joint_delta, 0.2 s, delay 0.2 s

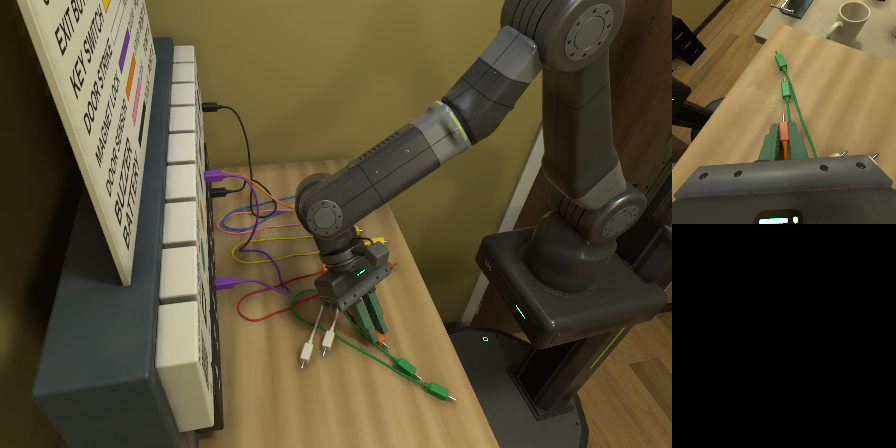R joints -5 43 78 34 78 -127, 523 106 21, -29 52 -80, 88 48 0, 13. Torso joints 475. Camera 746 486 643, -26 -69 -68, -96 29 7

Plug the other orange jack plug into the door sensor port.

R500480491497524517487
